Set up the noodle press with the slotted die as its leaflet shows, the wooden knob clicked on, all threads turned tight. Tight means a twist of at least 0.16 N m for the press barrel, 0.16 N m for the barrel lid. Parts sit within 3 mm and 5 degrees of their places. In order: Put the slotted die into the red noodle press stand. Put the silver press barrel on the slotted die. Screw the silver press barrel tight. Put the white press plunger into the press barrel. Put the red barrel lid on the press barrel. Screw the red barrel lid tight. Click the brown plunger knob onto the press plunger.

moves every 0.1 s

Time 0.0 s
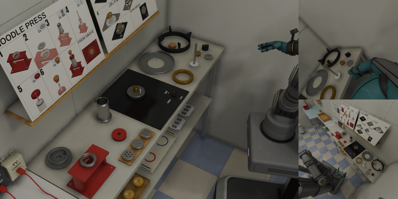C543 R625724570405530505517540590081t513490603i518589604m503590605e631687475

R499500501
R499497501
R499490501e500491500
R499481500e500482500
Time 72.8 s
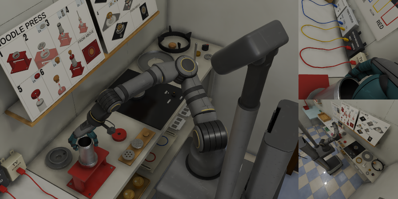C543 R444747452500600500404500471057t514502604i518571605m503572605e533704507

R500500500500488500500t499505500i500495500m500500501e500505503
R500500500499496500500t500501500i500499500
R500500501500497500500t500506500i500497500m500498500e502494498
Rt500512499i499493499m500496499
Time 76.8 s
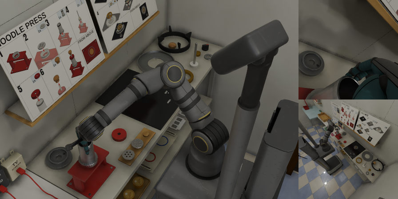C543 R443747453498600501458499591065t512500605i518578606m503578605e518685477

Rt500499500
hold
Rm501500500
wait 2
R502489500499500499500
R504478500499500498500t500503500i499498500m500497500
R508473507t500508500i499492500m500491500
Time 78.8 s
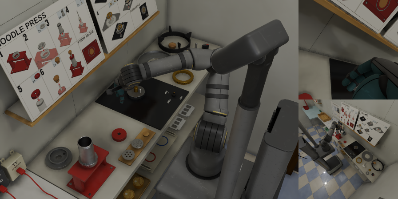C543 R475732502495600498470500595028t513519604i518559606m504559605e564686496

R530506548499521507500e530510501
R530508548500521507500e528509500
R530509547500520507500e526509498
R530510547500520507500e523508497
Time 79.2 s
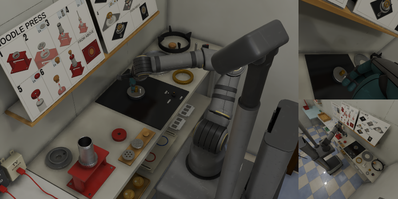C543 R486734520485599499496500600028t513519604i518559606m504559605e575690497

R530511547501520508500e519507496
R529512546502521508500e517507497
R529513546502521507500e514506498
R529513546503520507500e511506499
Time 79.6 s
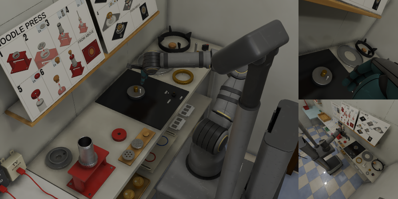C543 R497739538476597505523500597028t513519604i518559606m504559605e582693496

R529513546503520507500e509505499
R529512546504520507500e506506500
R529511546504520507500e503506502
R529509546505520506500e502506504
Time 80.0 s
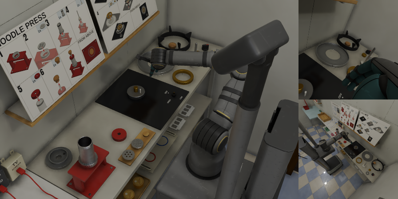C543 R507743556469594516547500588028t513519604i518559606m504559605e585695496

R529509546505521506500e499506506
R529508546506521506500e497507508
R529509546506520506500e496508509
R528509545506520505500e494510512
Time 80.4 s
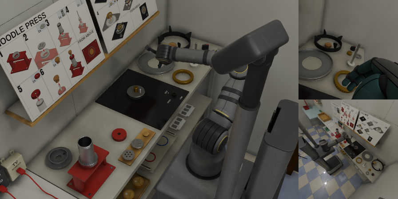C543 R518747574468590531569500573028t513519604i518559606m504559605e584698499

R527509544506519505500
R523508538505514503500
R518507531
R510504518502503500500
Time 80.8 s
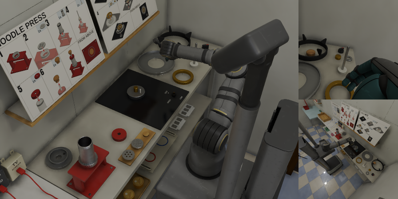C543 R528750589471586541581500559028t513519604i518559606m504559605e582702503

R504501508501501500500
hold
hold
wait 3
R498500499
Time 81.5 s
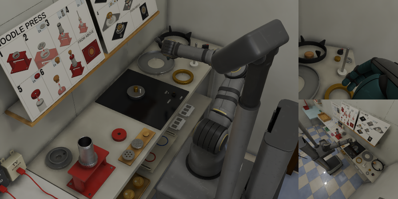C543 R529750591471586542582499558028t513519604i518559606m504559605e581702503

hold
hold
hold
B500499500
B498493500
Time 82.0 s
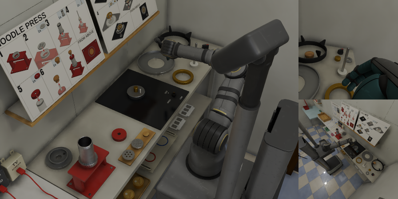C543 R528750591471586542582499558028t513519604i518559606m504559605e581702504

B495481499
B491467498
B488456498
B486448498
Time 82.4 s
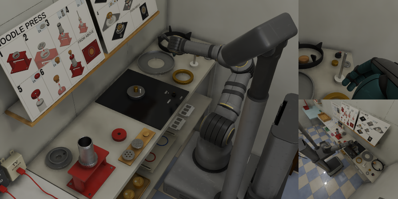C543 R538750600471586542582499558028t513519604i518559606m504559605e591702513

B485442497
B484440497
B484442497
B486448497
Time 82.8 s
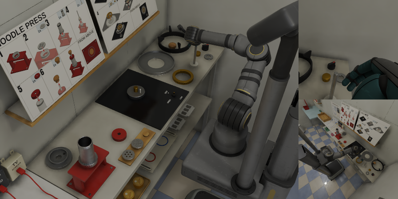C543 R558750619471586542582499557028t513519604i518559606m504559605e610702531

B489457498
B492468499
B495481499
hold
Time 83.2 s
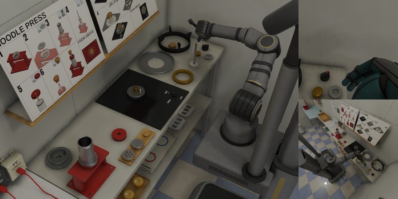C543 R569750630471586542582499557028t513519604i518559606m504559605e620702542

hold
R498499499
hold
hold
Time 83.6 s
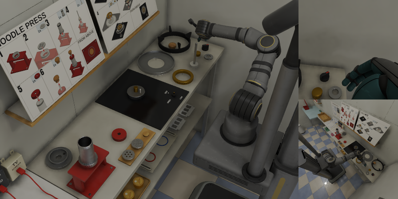C543 R569750630472586543583499556028t513519604i518559606m504559605e621702542

hold
R493509501501500501500
R489516503501499502500
R489515502
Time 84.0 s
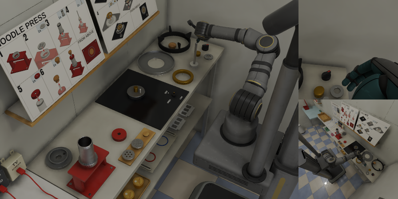C543 R567753630471585543582500557028t513519604i518559606m504559605e620704543

R495507501
hold
hold
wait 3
R500500501
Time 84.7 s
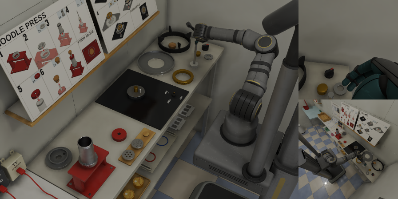C543 R566755630470585543582500557028t513519604i518559606m504559605e619704544

hold
hold
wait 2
R499501500
R498503501
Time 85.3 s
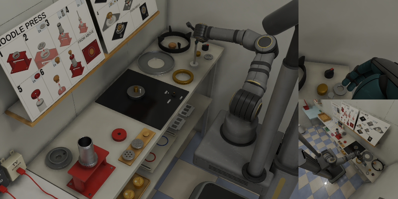C543 R566755631470585543582500557028t513519604i518559606m504559605e619704544

R497505502
R497505503
R498506503
R498506503
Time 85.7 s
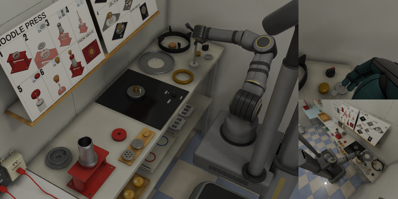C543 R565757632470585543582500557028t513519604i518559606m504559605e618706545

R498505503
R498505503
R498505503
R497505503
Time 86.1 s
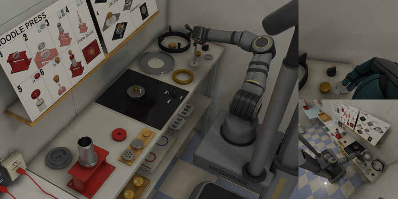C543 R565759633470585543582500557028t513519604i518559606m504559605e617707546

R497505503
R498506503t500503500i500496500m500497500
R498506503t500505500i500494500m500495500
R497505503i500494500
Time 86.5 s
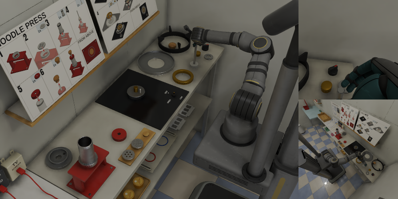C543 R564761634470585543582500557022t513522604i518556606m504557605e616708547

Rt500504500i500494500m500495500
Rt500504500i500494500m500495500
R500500500t500504500i500494500m500495500
Rt500504500i500493500m500495500
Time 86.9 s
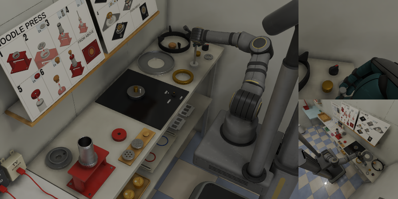C543 R563762634470585543582500557010t513527605i518549606m504550605e616709547

Rt500505500i500493500m500495500
Rt500499500i500499499m500495500
Rt500499500m500495500
Rt500503499i500497499m500499500
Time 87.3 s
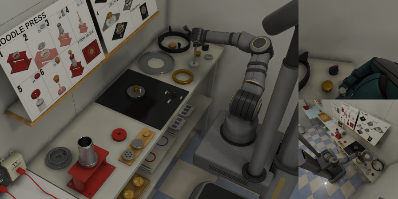C543 R564762634470585543582500557008t513526605i518547606m504545606e616709547

Rt501509498i500492498m500500499
R499498499i500493499
R497489497500499499500t500507498
R494478493500497499500
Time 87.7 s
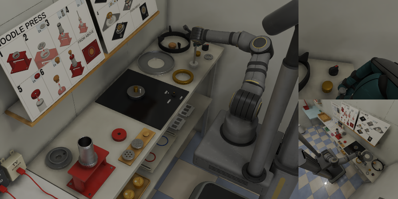C543 R563760634470585543582500558006t512528605i519547607m504546605e616708547

R486469482500494500500t501506499
R478466471500491500500t502506499i499493498
R472465463500489500500t503507499
R469465460500488500500t503508498m500499499e505482486
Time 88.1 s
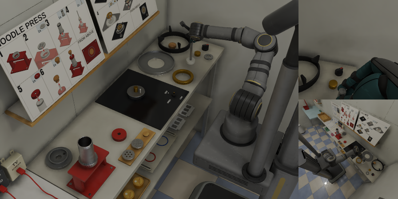C543 R555747622465585540574499567006t512527605i519546607m504546605e618701542

R468466459500488500500m500499500e504484487
R468467459500488500500e502485488
R468467459499488500500e500486489
R467468459499488500500e498487490
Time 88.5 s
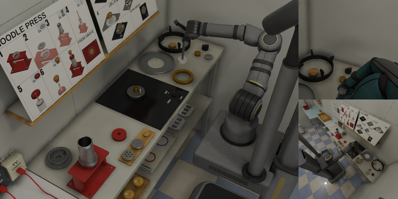C543 R543735607459585534563499577006t512527605i519546607m504545605e619695537

R467468458499487500500e496488492
R467468458500487500500e495489493
R467468458500488500500e493490495
R467469459500488500500e490491496
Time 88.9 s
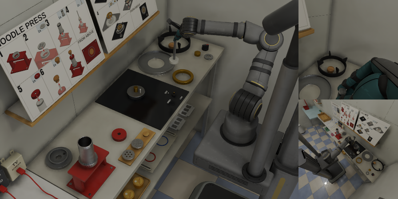C543 R531723591455585527550499586006t512527605i519546607m504545605e617690535

R467469459499488500500e488491497
R467469459499488500500t504508498e486491497
R467469458499488500500e484491498
R467470458500488500500e482491498
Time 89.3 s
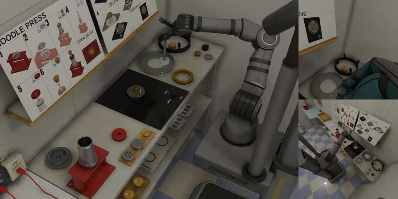C543 R519712574451585519536500593006t513527605i519546607m504545605e612687533

R467470459500488500500e481490497
R468471460500488500500e479490495
R472475465500491500500e480490494
R478480472500494500500e482492494
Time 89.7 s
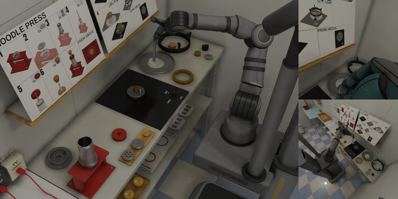C543 R508701559450585513523499597006t513527605i519546607m504545605e604683531

R487488484e489494496
hold
R499499500
hold
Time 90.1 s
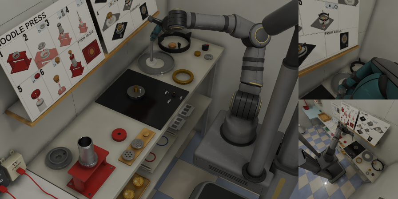C543 R505699557449585512522499598006t513527605i519546607m504545605e601681530

hold
B500502500
B500508500
B500516500
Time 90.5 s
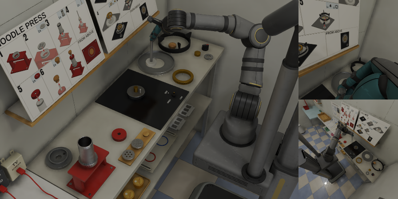C543 R505699556449585512522499598006t513527605i519546607m504545605e600681529

B500526501
B500534501
B500542500
B500549500
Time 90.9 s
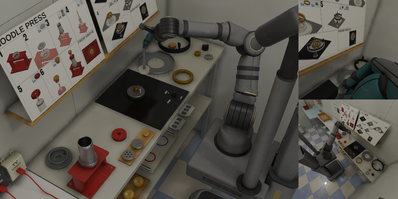C543 R498699544449585512522499598006t513527605i519546607m504545605e593681517

B500555501
B501560501
B501564501
B500568501
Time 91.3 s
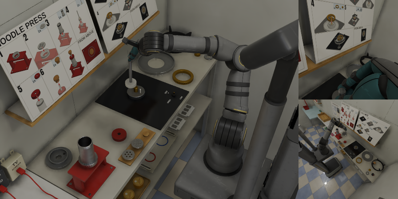C543 R482699518449585512522499598006t513527605i519546607m504545605e580681495

B500570501
B500571501
B500570501
B500569501
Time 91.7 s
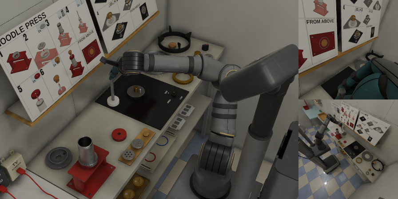C543 R469699495449585512521499598006t513527605i519546607m504545605e565681469

B500566501
B500562501
B501557501
B501552501
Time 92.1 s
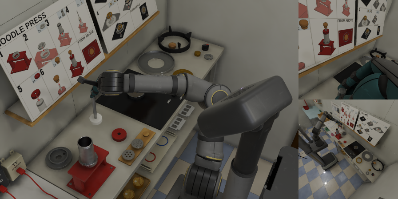C543 R453699468449585512521499598006t513527605i519546607m504545605e551681446

B500545501
B500537501
B500529501
B500521500
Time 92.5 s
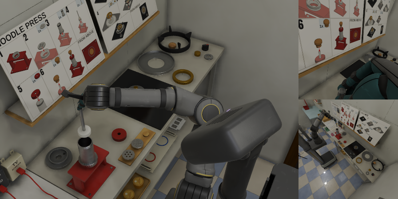C543 R445699455449585512521499598006t513527605i519546607m504545605e542681431

B500512500
hold
hold
hold
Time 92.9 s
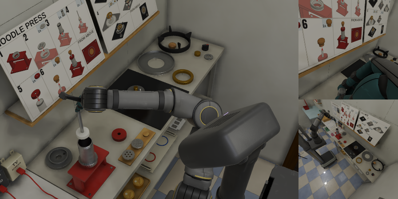C543 R445699454449585511521499598006t513527605i519546607m504545605e541681428

hold
R501504498
R503509497
R503514498499500501500
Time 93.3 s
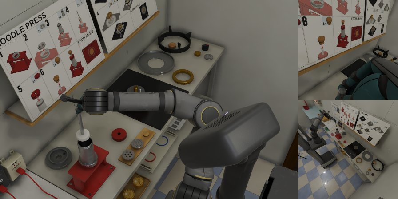C543 R445702453449585511521499598006t513527605i519546607m504545605e542682429

R502515499
R500511500
hold
hold
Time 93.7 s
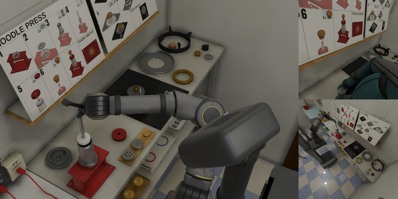C543 R445705453448585511521500598006t513527605i519546607m504545605e543682429

hold
hold
R501501501
R501503501
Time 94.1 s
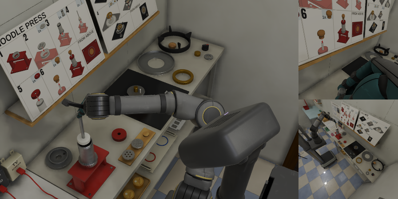C543 R446705453448585511521500598006t513527605i519546607m504545605e543682429

R501505501
R501505501
R500505501e501503503
R500505501e500503503
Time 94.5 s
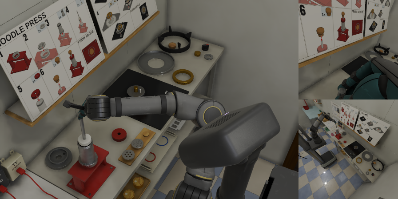C543 R446707453448585511521500598006t513527605i519546607m504545605e544683430

R500506500e500502503
R500506500
R500505501
R500505501
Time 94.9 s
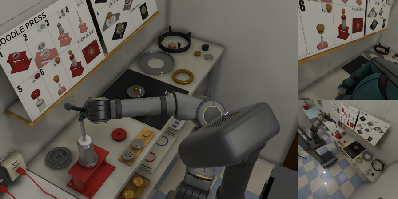C543 R446709453448585511521500598006t513527605i519546607m504545605e544683430

hold
hold
hold
R499511501
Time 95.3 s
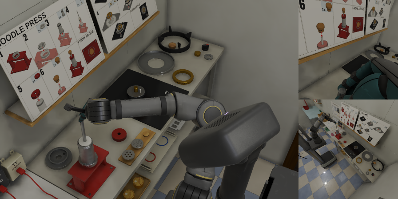C543 R446710453448585511521500598006t513527605i519546607m504545605e544683430

R498523501
R498531501e500504504
R499532501e500505505
R499532502e499504505
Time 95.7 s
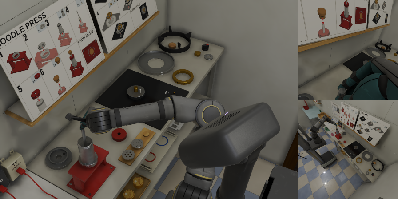C543 R445722453448585511521500598006t513527605i519546607m504545605e544685432

R499531502e498503504
R499527501e497502503
R499522501e497502502
R500514501e498501501
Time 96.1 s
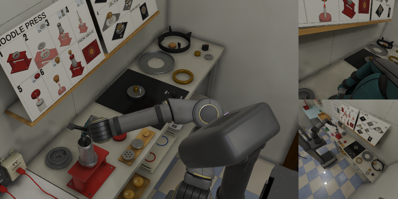C543 R445732454448585511521500598006t513527605i519546607m504545605e543685433

R500506501t502506498i499495498e499501501
Rt501502500i499498500
Rt500499500i500501500m500501500
Rt500499500i500502501m500502500
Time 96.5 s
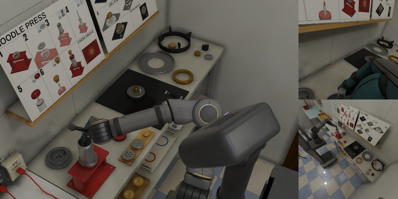C543 R445732454448585511521500598008t513525606i519545606m504545605e543686433

Rt500499499i500503500m500503500
Rt500499499i500504500m500503500
Rt500496499i500507499m500506500
Rt500491500i500513499m500511500
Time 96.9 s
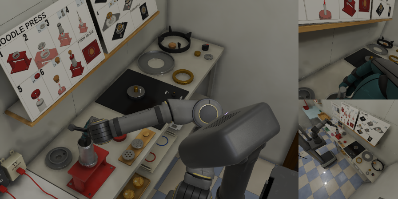C543 R445732454448585511521500598016t513523604i519551606m504550605e543686433

Rt500494500i499510499
Rt500498500
Rt500501500
Ri500499500
Rt500501500i500499500
hold
